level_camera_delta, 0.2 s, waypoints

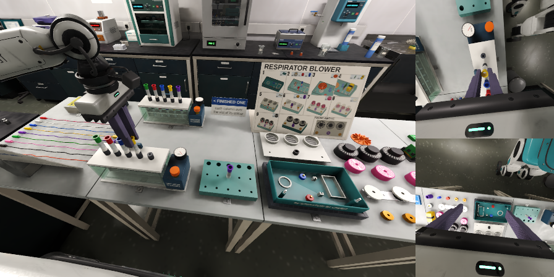R 415 150 106, 0 100 0, -99 0 16, 128. L -232 318 308, -1 100 1, -14 0 -99, 20. Base. Head 9 46. Camera 517, 0 71 70, 100 0 0

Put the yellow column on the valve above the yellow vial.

R500500500 L499513499500500500495 B500500500 E500500
